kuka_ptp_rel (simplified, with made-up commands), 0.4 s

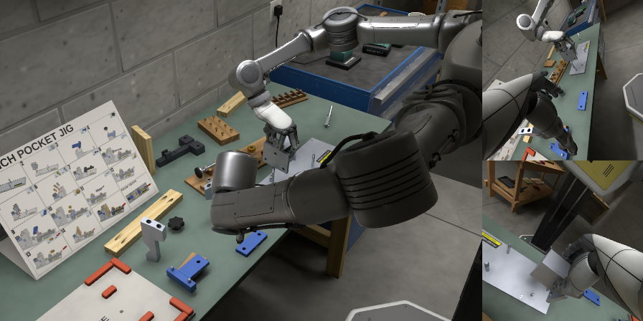R joints 82 17 -86 63 -58 91 61, 501 76 997, 1 1 -100, -100 6 -1, 34, tips 14 25 134, 25 76 135, 8 75 135, -11 46 60. L joints 68 115 -105 119 -38 31 100, 399 423 1057, 0 0 -100, -57 82 0, 104, tips 9 10 133, 25 -112 135, 6 -113 135, -11 -113 131. Torso joints 814. Base. Camera -48 1101 1806, 45 -67 -59, -83 -55 0

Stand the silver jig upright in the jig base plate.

R: PTP_REL {A1 1.47, A2 0.93, A3 0.96, A4 1.27, A5 1.00, A6 1.04, A7 1.21}
R: GRIP(19.2)
L: PTP_REL {A1 0.01, A2 0.01, A3 0.05, A4 0.05, A5 -0.11, A6 -0.01, A7 0.14}
